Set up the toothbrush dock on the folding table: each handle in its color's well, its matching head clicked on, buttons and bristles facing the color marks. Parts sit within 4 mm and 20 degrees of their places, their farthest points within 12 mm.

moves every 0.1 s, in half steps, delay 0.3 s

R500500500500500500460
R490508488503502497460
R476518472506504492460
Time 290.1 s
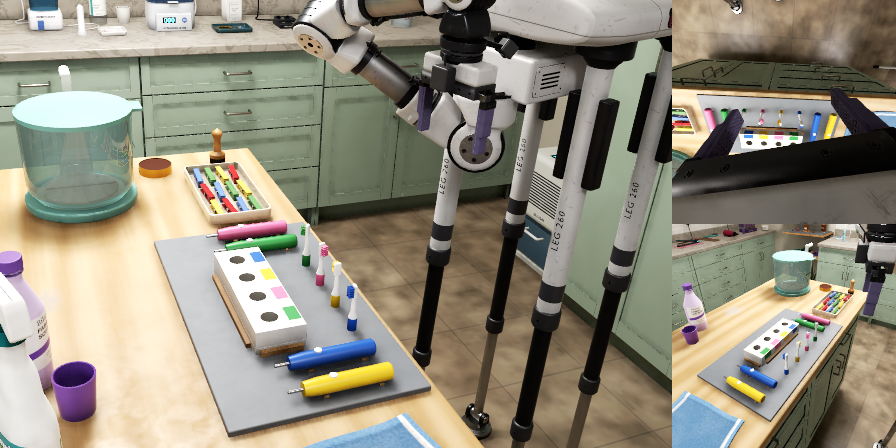C527 R554600526500600500562501422110e501572593

R462530451510506486500
R451540438514510483460
R444548429515510481460
R442550428514510479467e483538453
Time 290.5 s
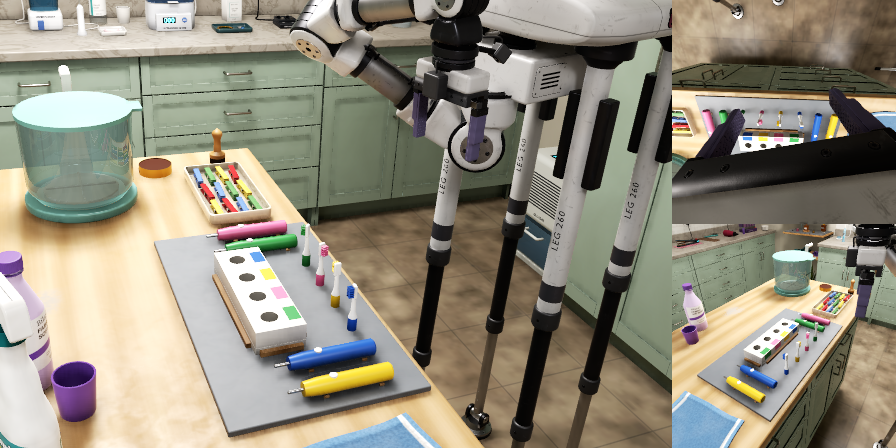C527 R551602522504600504561500421099e500574591

R442552428514512479500
R442554430512512479500
R442556430512510479500
R445558431510510480500
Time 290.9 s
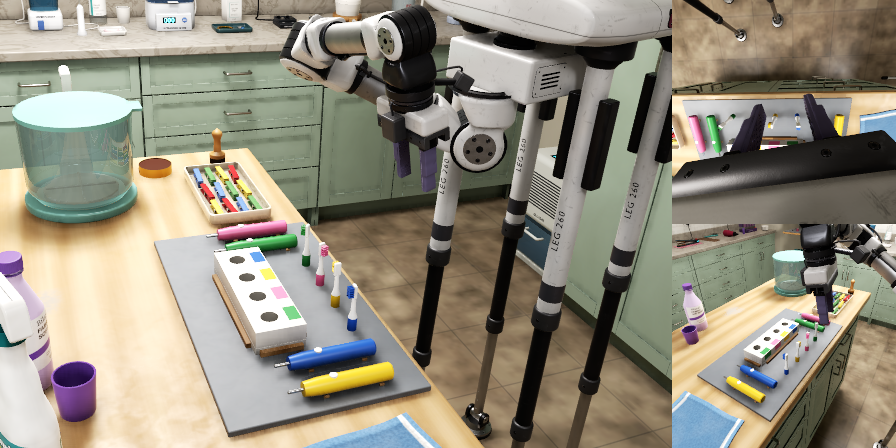C527 R539612508520597514555501416044e496581581

R447562433510510480500e497544444
R448566435510510480500e505526448
R449568437509510481500e507530448
R452572440509510482500e511530442
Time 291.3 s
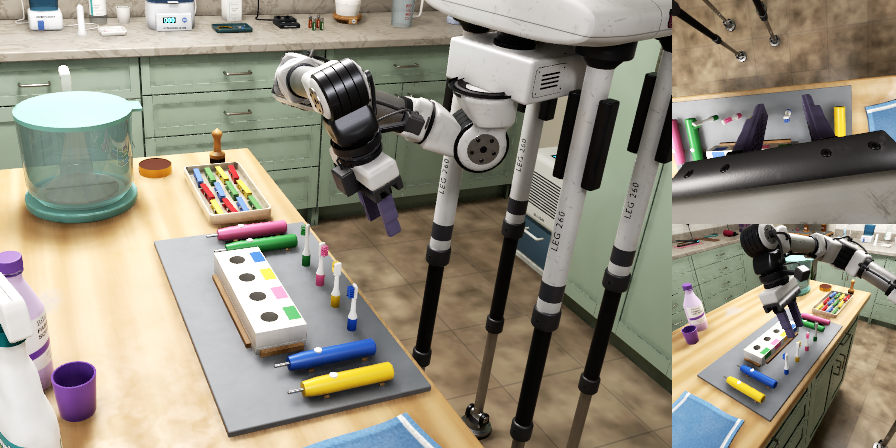C527 R527624493536591521548501412044e493592570

R455578443509508482500e515534441
R458580446505508484500e514548437
R465578456504506486500e513556448
R473570469503504491500
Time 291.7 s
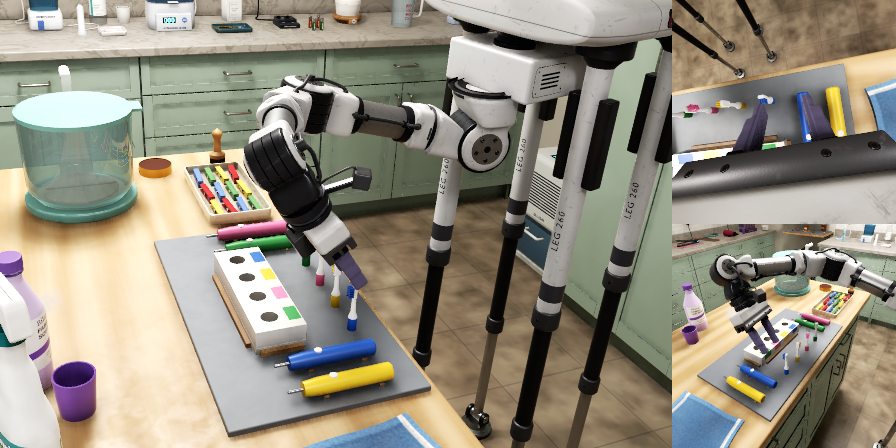C527 R517639480550583525542501409044e494599557

R486548481503504495500
R496522493
hold
hold
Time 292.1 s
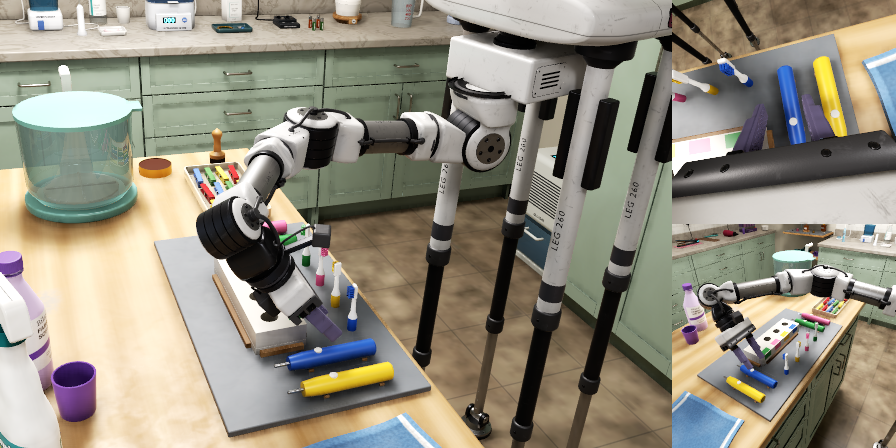C527 R510655472559577525539501408044e497609546

hold
R499502498
R501524496498498501500
R503546495497498499500
R501552496
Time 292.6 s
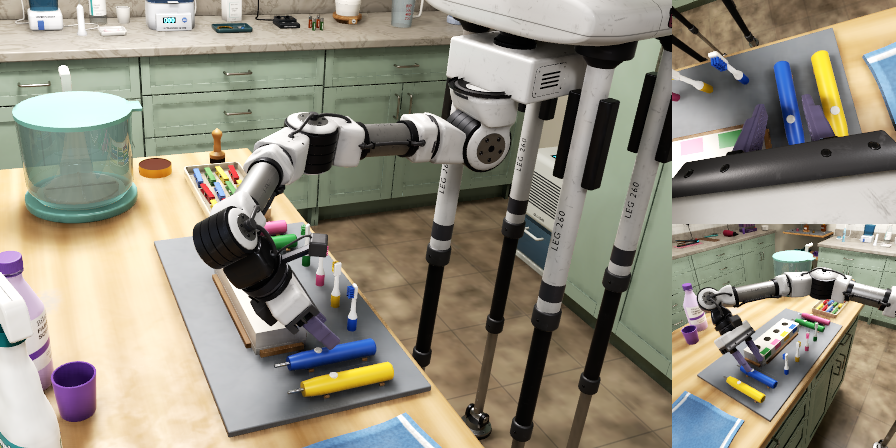C527 R510656471559576525538501407044e498611545

R499540498
R500522500
R500508500
hold
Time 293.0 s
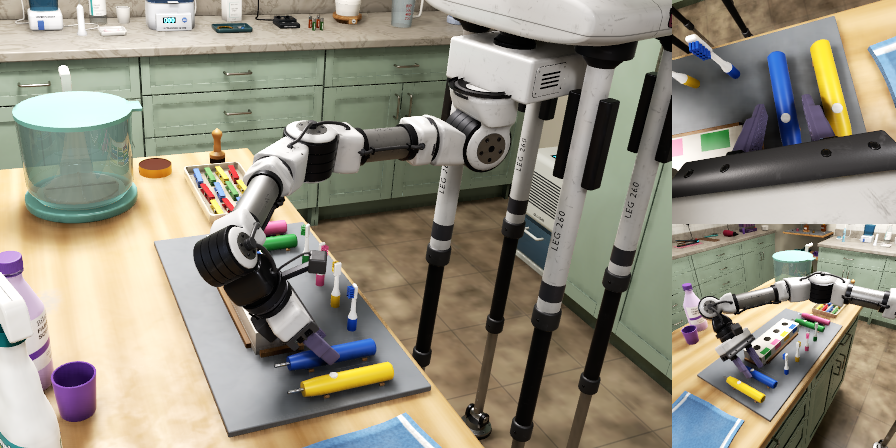C527 R510663470560576525539500408044e498615544

hold
R500500500500500500460
R500500500500500500460
R500500500500500500460
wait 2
R500500500500500500470
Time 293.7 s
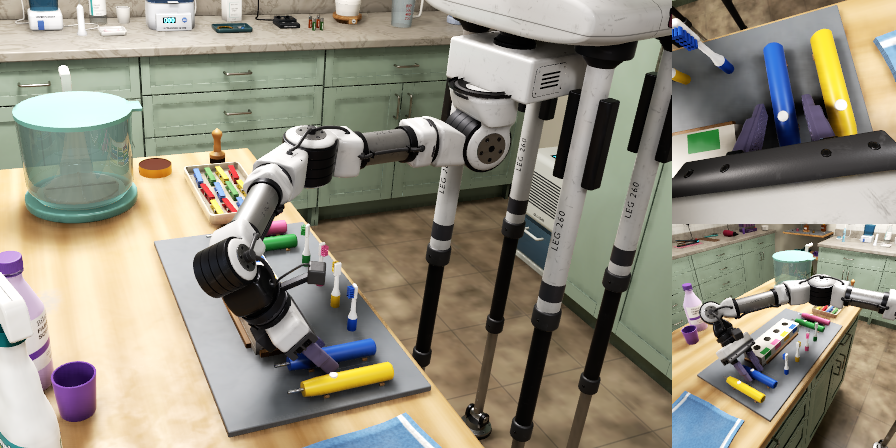C527 R510666470560576525539500408044e498617544

hold
hold
hold
hold
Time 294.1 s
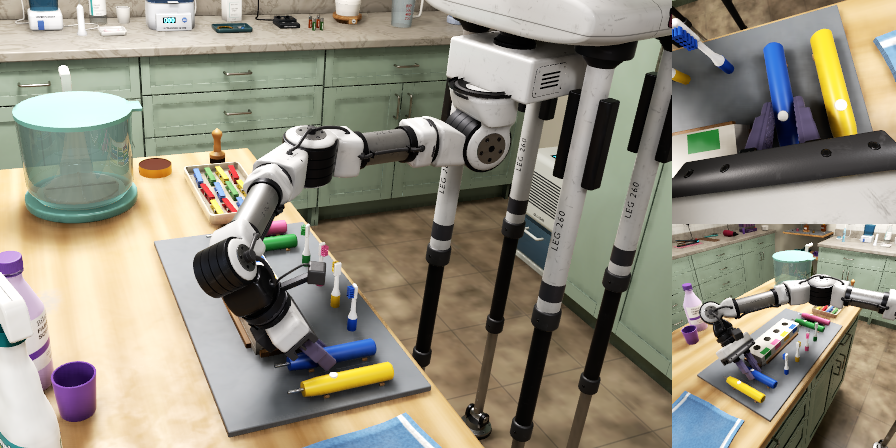C527 R510666470560576525539500408025e498617544

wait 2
R498476501497500505500
R496448499495500512500
R491424505492500521500
R487414511488500529500e492422542
R479418519484500536500e493410557
R477428526483500539500
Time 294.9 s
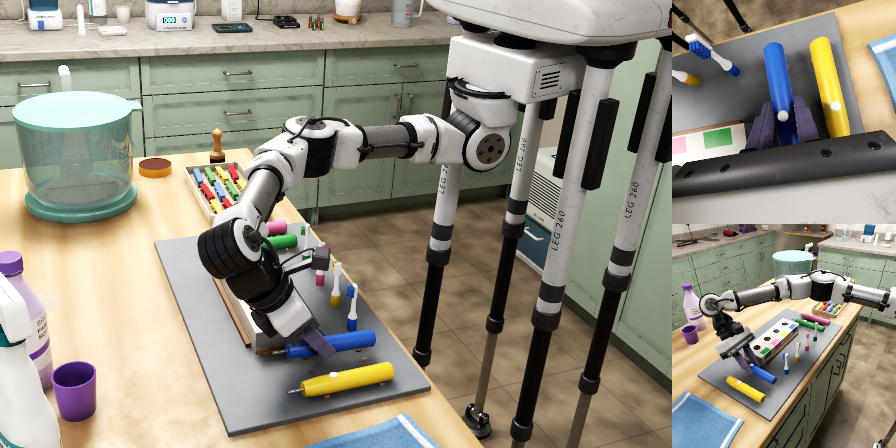C527 R509659470555580523539500408025e497613545

R476442531483500541500
R475454533482502543500
R474462538482502543500e494458575
R471466543482500541500e488486575
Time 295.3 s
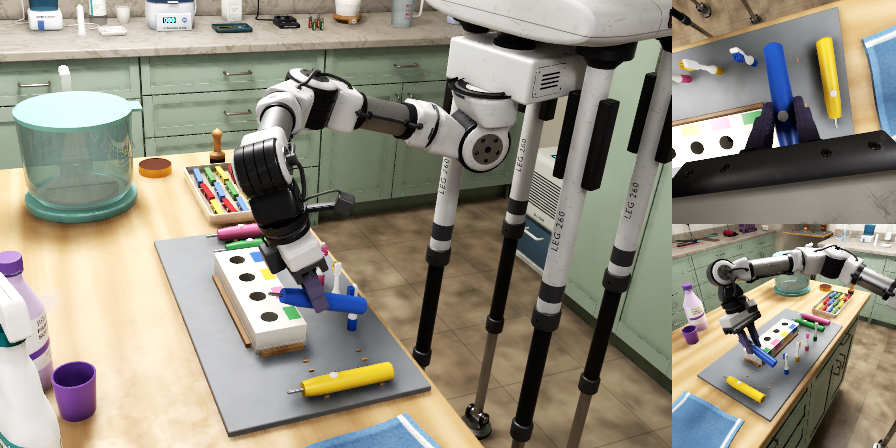C527 R505643475531594513538500408025e496596556

R466472546483500541500e489496577
R462476552484502543500e491498578
R458478559484502543500e492504588
R454484567484502543500e498504593
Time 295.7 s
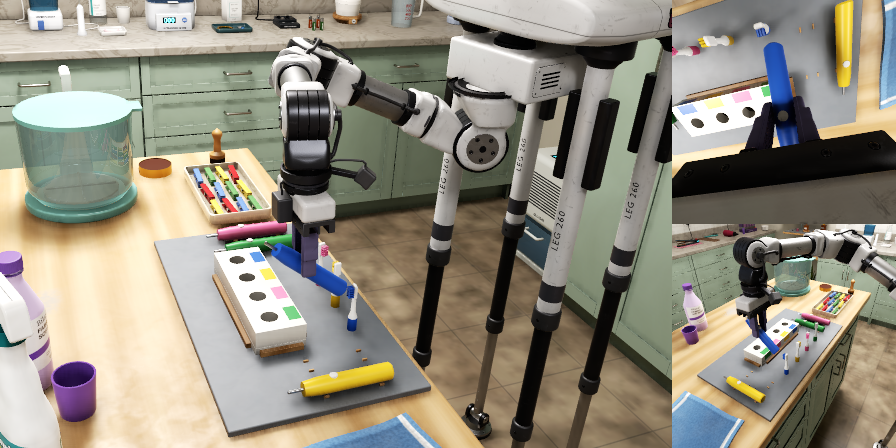C527 R499636483499600499538500407025e495586572

R449490571483502541500e496522595
R448494573485502540500e501522598
R447498578487502538500e512516603
R445502580487502538500e521512607
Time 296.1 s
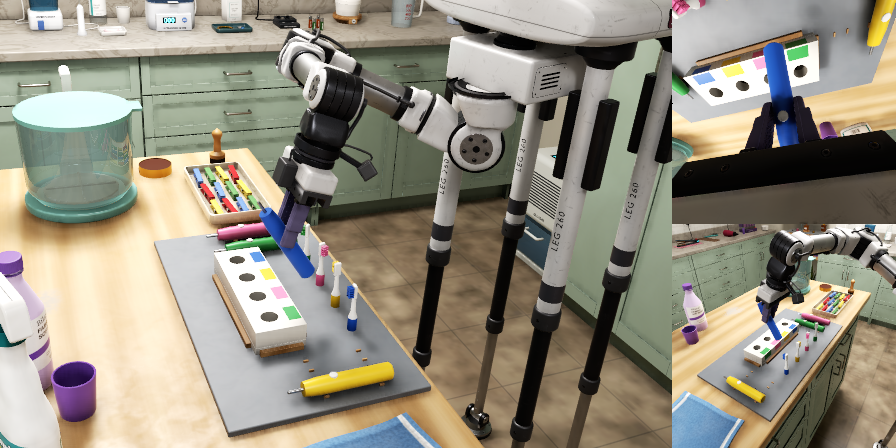C527 R490632497467594487537500407025e494587590

R444510581487502538500e527520607
R444516576488502535500
R453522563490502528500
R466524546491500519500
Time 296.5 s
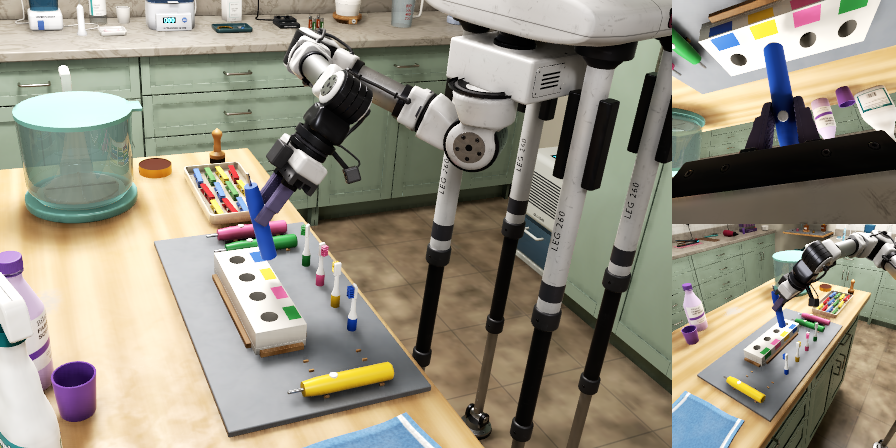C527 R478631513442579478535500406025e496591612

R483516524497500511500
R494506508
R498500501
hold
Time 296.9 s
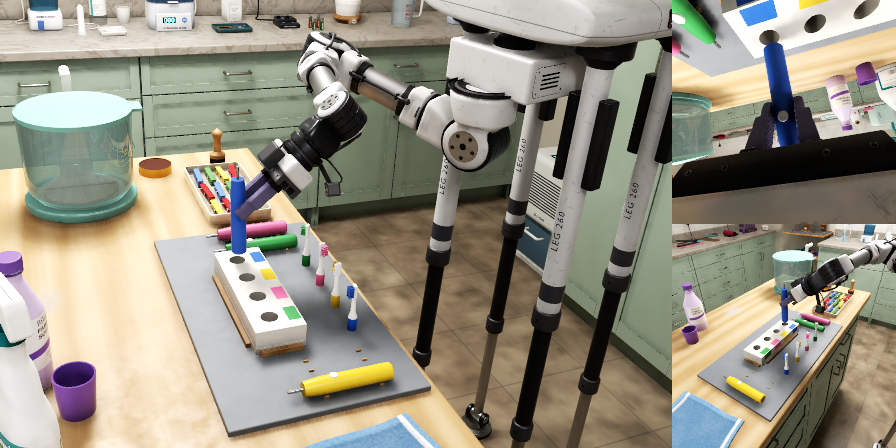C527 R470636525429565474535500406025e502596630

hold
hold
R501508497497500499500
R501518497
R501522497497502499500
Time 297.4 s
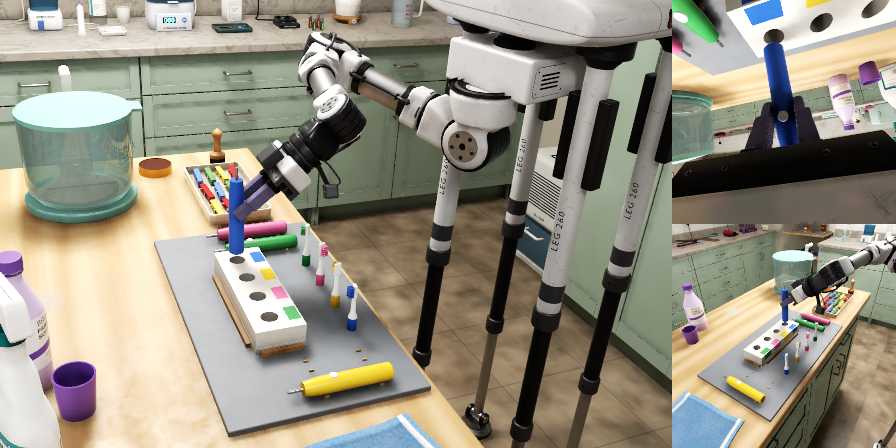C527 R469636526428565474534501406025e503597631

R502522499
R502526499
R500530500
R500530500
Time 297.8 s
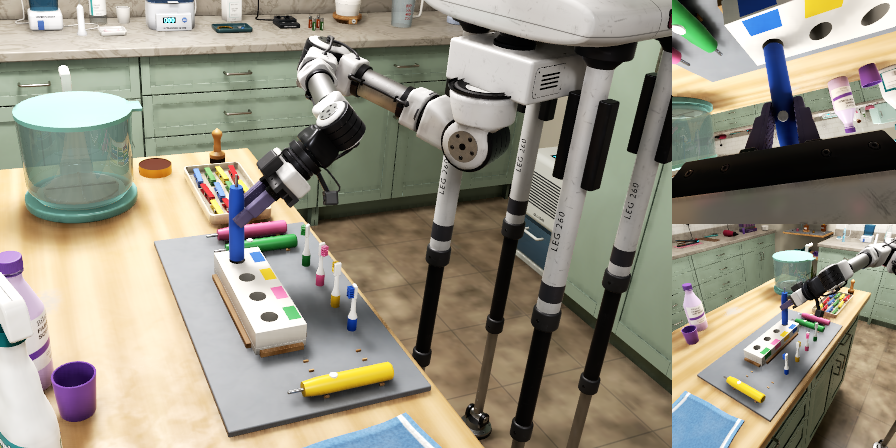C527 R469640525428565474534499406025e502599631

R502524499
R502514499
hold
hold
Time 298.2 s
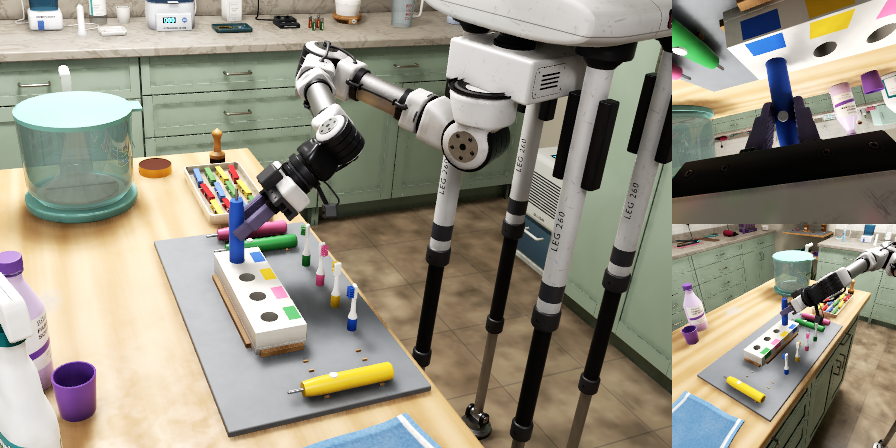C527 R469646525428565474533499406025e501601631

R500504500501500497516
hold
hold
hold
hold
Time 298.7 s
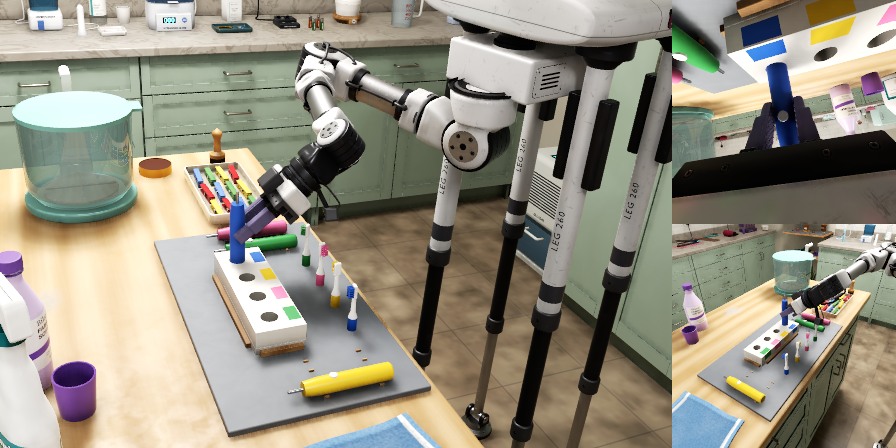C527 R469647525428565474534499406025e501602630

hold
hold
hold
R518488505501500496500
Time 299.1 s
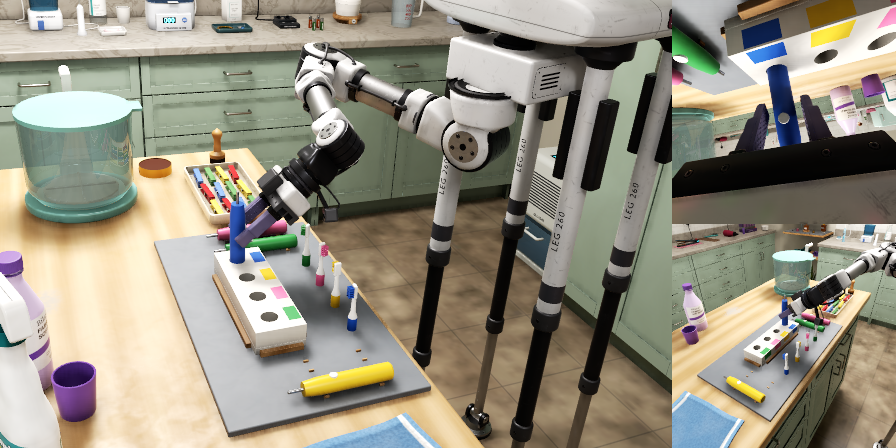C527 R470647525429565474534500406041e501602630

R542476506503498491500e504486501
R563470493509498481500e494476481
R572472475511500469500
R568480456513500462500
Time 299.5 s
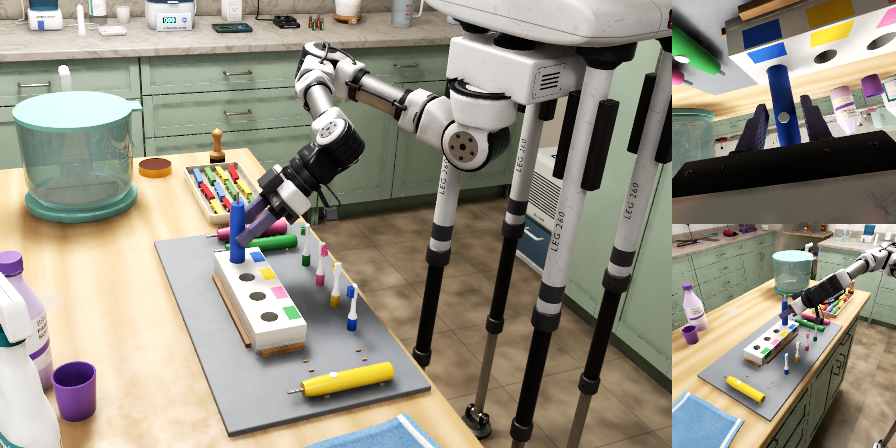C527 R471647525430566474534499406041e501601630

R559490440515498460500
R551498429516498457500
R544502425516498457500
R539504425517498459500
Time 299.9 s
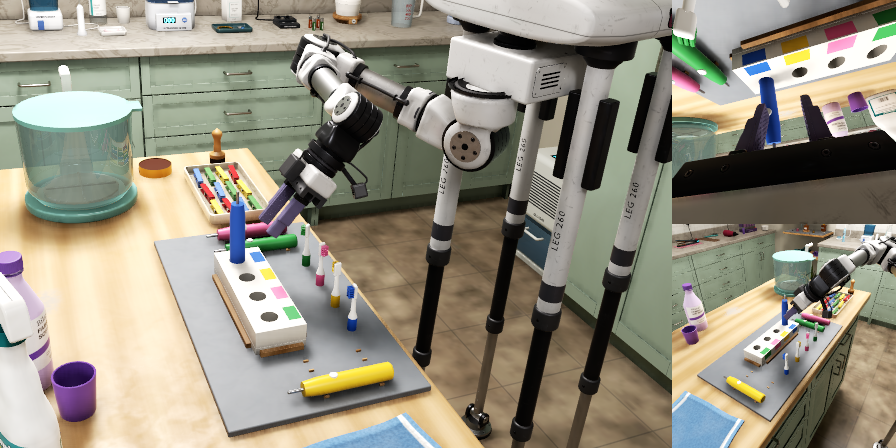C527 R485641521444580479534499406041e498596622

R539506423517498459500
R537508423517498459500
R535508424515498460500
R534510427515498460500
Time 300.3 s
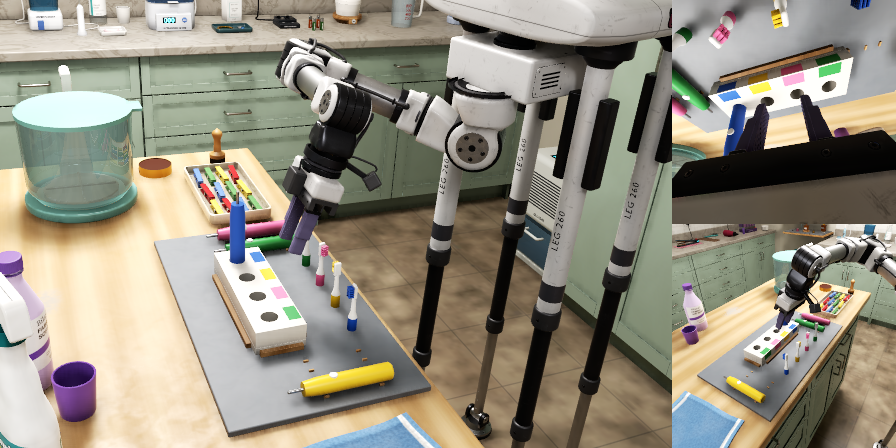C527 R494641506472595489535500406041e492594600

R533510425517498459500
R533512425517498459500e514518399
R531512425517500459500e523514399
R529512426515500460500e528518397
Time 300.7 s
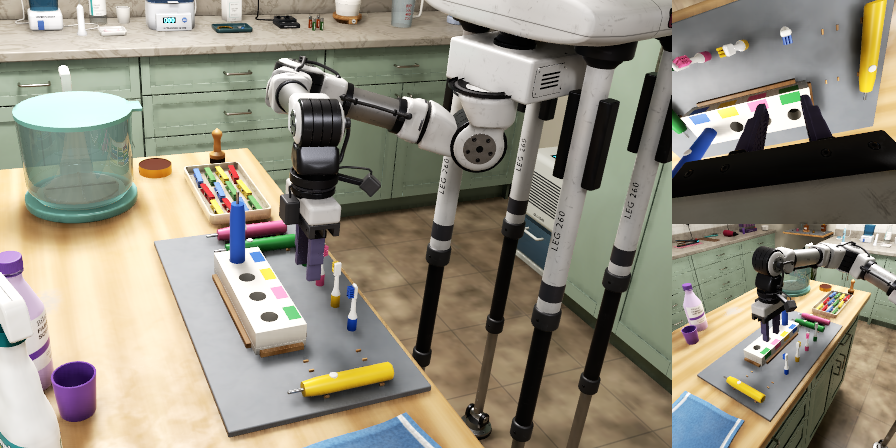C527 R502642489502600501537500407041e490598578

R529516426515498460500e538520394
R529526426515498462500e547532389
R528532430516500464500
R525542446514500471500
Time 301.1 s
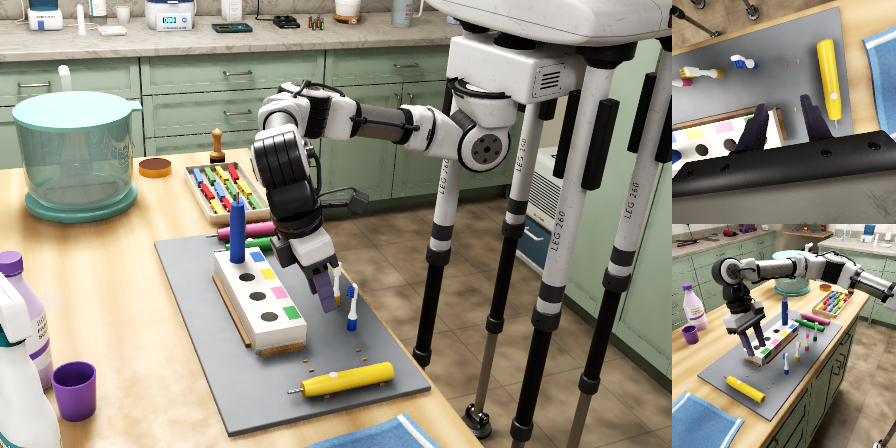C527 R509645473532594513538500407041e494603555

R518546463508500479500
R507530481503500489500
hold
hold
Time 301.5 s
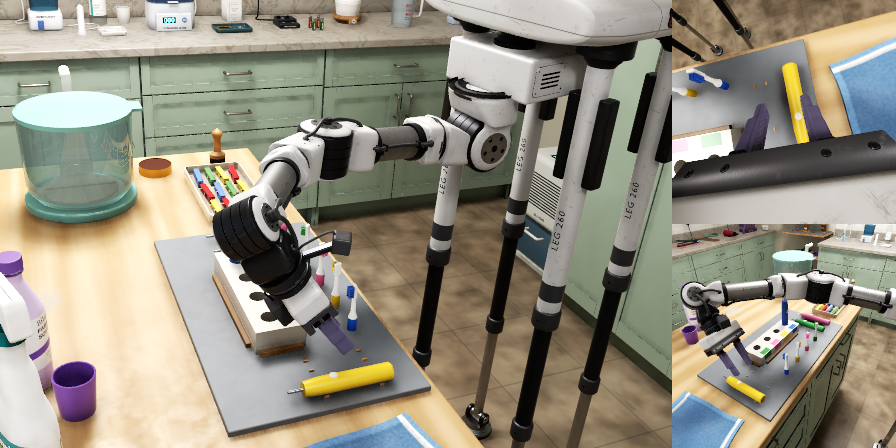C527 R515651459556580524539500408041e505611533

R500500500
R500502500
R500514500
R500530500
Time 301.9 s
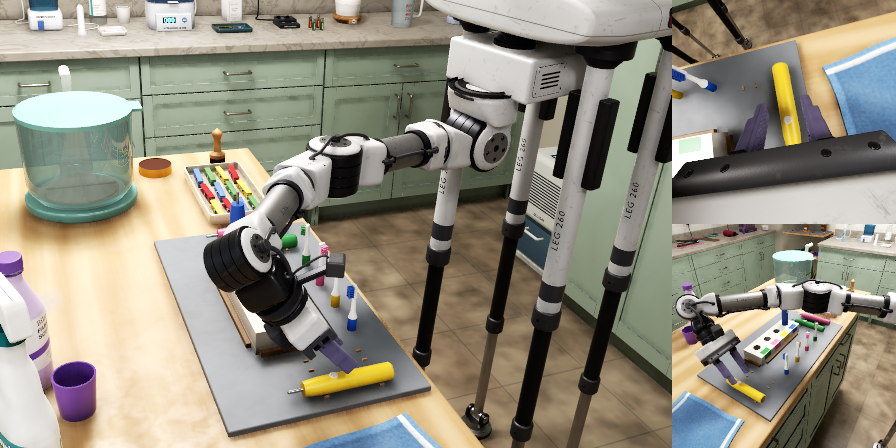C527 R516655457560576525539499408041e508615529

R501542502
R498544501
R498536501
R500526500
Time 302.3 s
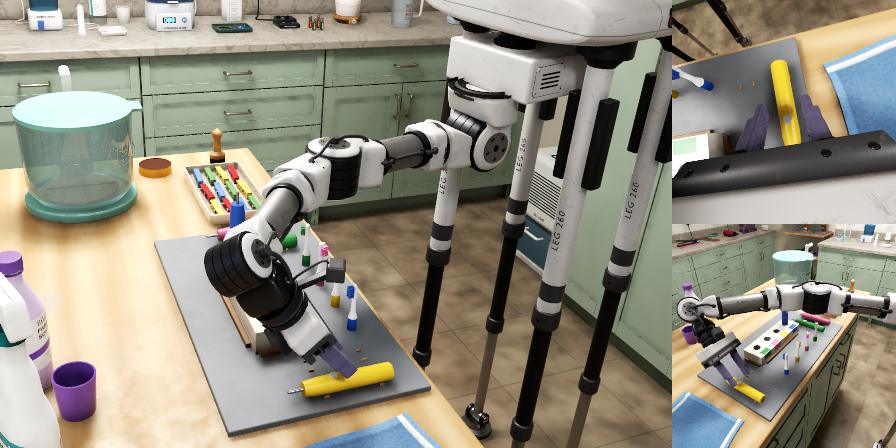C527 R516658457560576525539499408041e508616529

hold
R500504500
hold
hold
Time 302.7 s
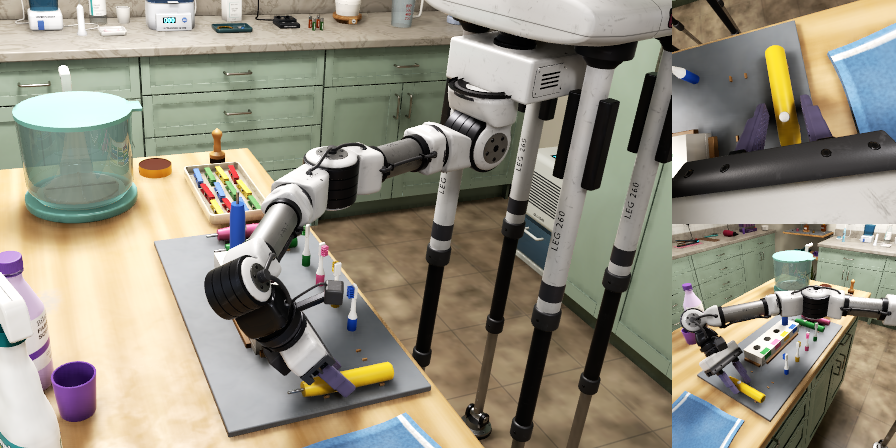C527 R516666457560576525539499408041e507620529

R500500500501502502460
hold
R500500500500500500500
R500500500
hold
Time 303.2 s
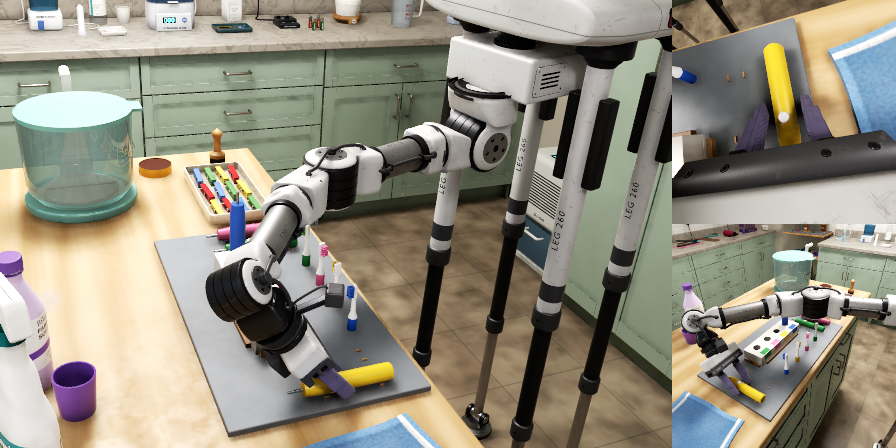C527 R516666457559577524538500408041e507620529

hold
hold
hold
hold
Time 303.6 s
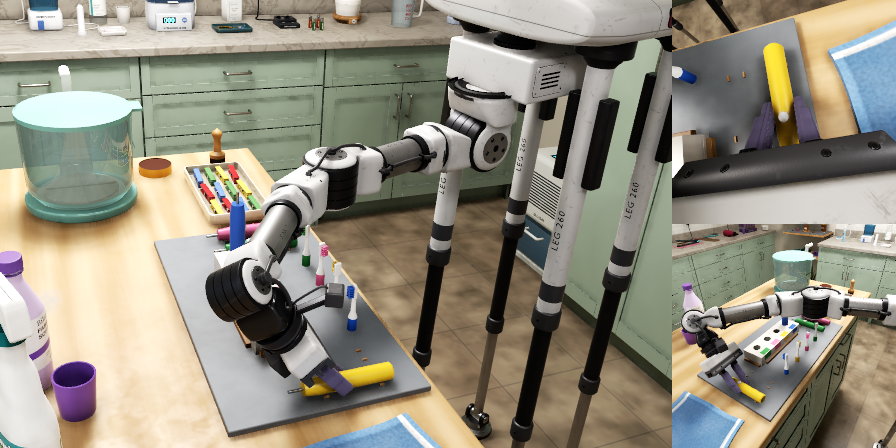C527 R516666457559577524538500408024e507620529

hold
R498476501499500504500
R497450503497500511500
R493426511490500522500
R489416518486500529500
R484418524484500536500e471418561
R482432529483502539500e475418567
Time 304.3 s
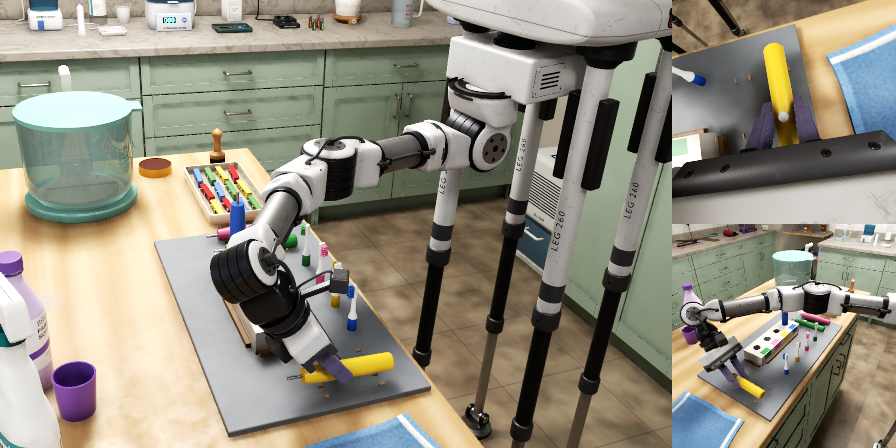C527 R516660457555580523538500408024e506617531

R479446532483502541500
R475456535482502541500
R474464538482500543500
R471468543484500543500
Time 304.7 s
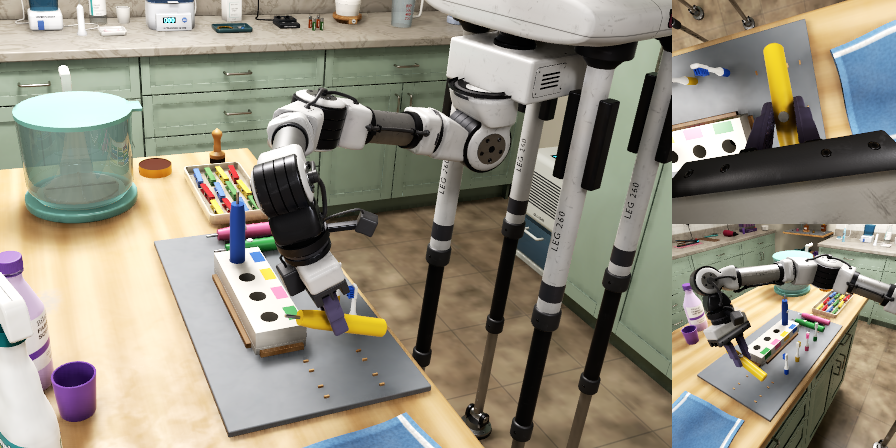C527 R512644463530595512537500407024e500601544

R469472548484502543500e487468573
R464476551483502541500e480496576
R457480557483502541500e480506577
R454484561483502541500e487498584
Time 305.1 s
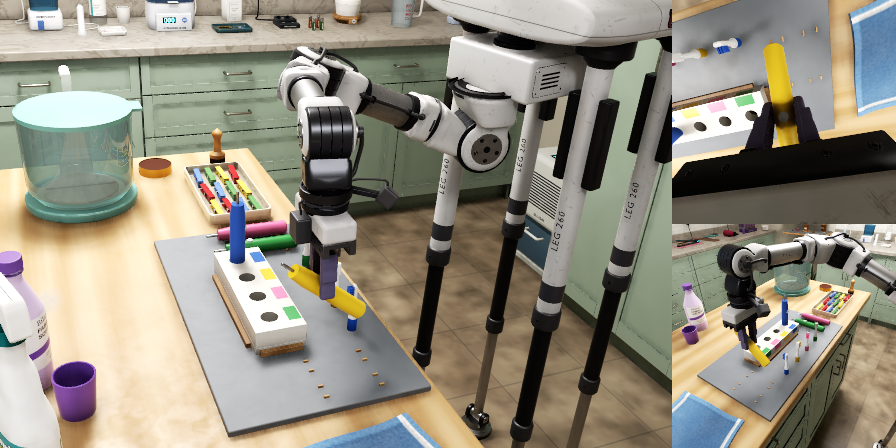C527 R506637471499600499537500407024e498587560

R450488566485502540500e487510584
R446490569485502540500e490512589
R441496573485502540500e498504595
R442500575487502538500e508496598
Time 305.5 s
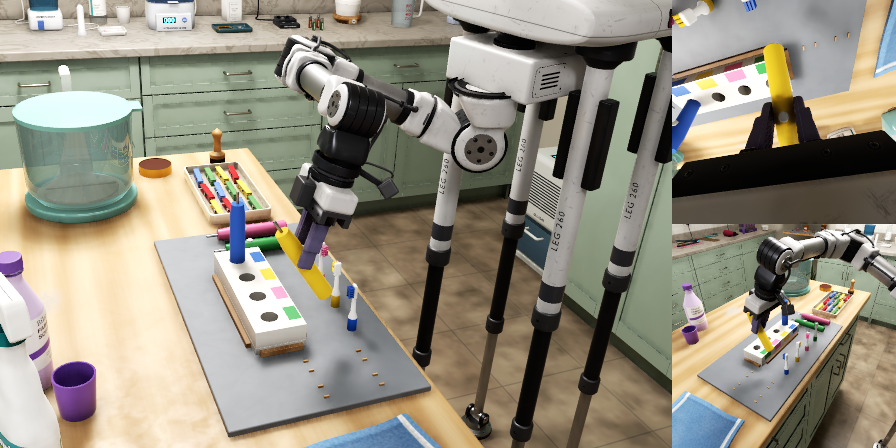C527 R497633484468594487536499407024e494587577

R442506575487504538500e512500597
R441514573488504535500e514508592
R450522560490502528500e511514576
R462524546493502519500e509516556
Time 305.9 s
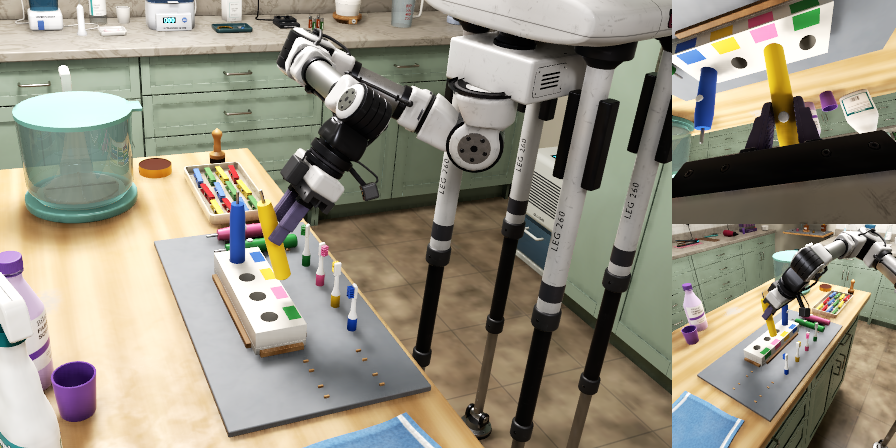C527 R485632499442579478534500406024e494588597

R481516525497502511500
hold
R500498500500500500500
hold
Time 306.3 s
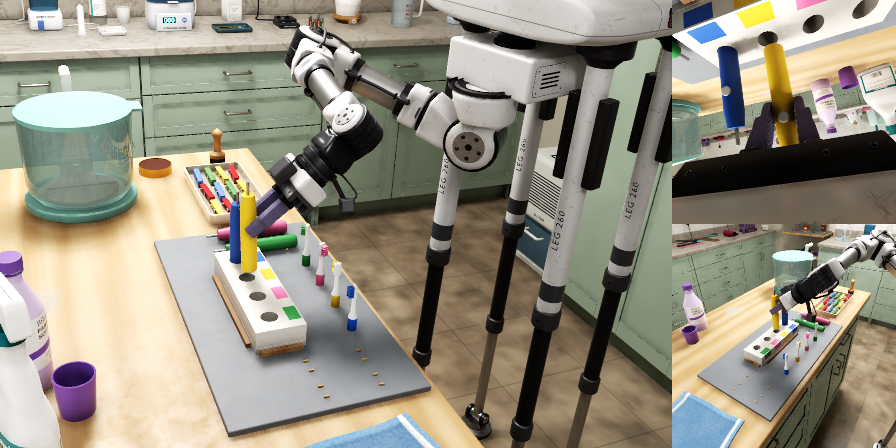C527 R475636511429565475533500406024e496590613

R500502500
R499510498500496500500
R499516498500494500500
R500520500500496500500
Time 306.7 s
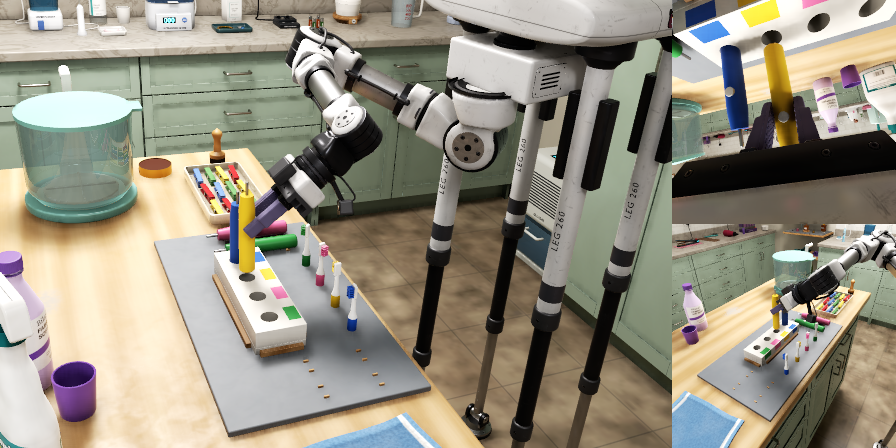C527 R475637511428565475533500405024e497591614

R500524500
R500528500
R500530500
R500530500
